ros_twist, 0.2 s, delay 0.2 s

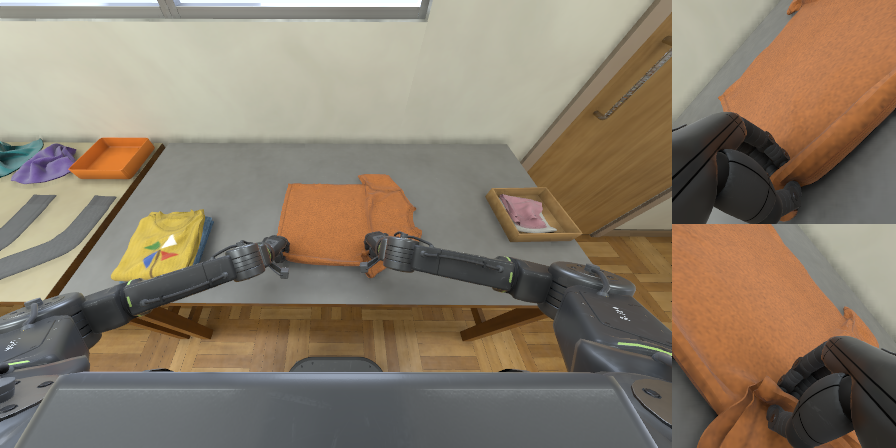R 446 -105 795, 1 0 -100, 97 24 1, 4, tips 14 35 101, 17 50 104, 3 53 104, -11 52 102, -23 54 92. L 438 159 792, 5 -1 -100, -98 21 -5, 8, tips 14 -34 100, 17 -53 104, 3 -57 104, -11 -56 102, -23 -58 92. Base. Head 0 54. Camera 126 0 1403, 58 0 -81, 0 -100 0

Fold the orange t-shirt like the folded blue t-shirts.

right_twist: {linear: {x: -0.009, y: 0.000, z: 0.003}, angular: {x: -0.01, y: -0.03, z: 0.00}}
right_gripper: {position: 0.000}
right_thumb: {thumb_x: 0.000, thumb_y: 0.011, thumb_z: 0.001}
right_index: {index_x: 0.001, index_y: -0.008, index_z: -0.005}
right_middle: {middle_x: 0.000, middle_y: -0.006, middle_z: 0.000}
right_ring: {ring_x: 0.000, ring_y: 0.000, ring_z: 0.000}
right_little: {little_x: 0.000, little_y: -0.008, little_z: 0.000}
left_twist: {linear: {x: 0.010, y: -0.001, z: 0.004}, angular: {x: 0.00, y: 0.00, z: 0.00}}
left_gripper: {position: 0.000}
left_thumb: {thumb_x: 0.001, thumb_y: -0.012, thumb_z: 0.000}
left_index: {index_x: 0.000, index_y: 0.005, index_z: 0.004}
left_middle: {middle_x: 0.000, middle_y: 0.008, middle_z: 0.000}
left_ring: {ring_x: 0.000, ring_y: 0.008, ring_z: 0.000}
left_little: {little_x: 0.000, little_y: 0.018, little_z: 0.000}
cmd_vel: {linear: {x: 0.000, y: 0.000}, angular: {z: 0.00}}
head: {pan: 0.00, tilt: 0.00}
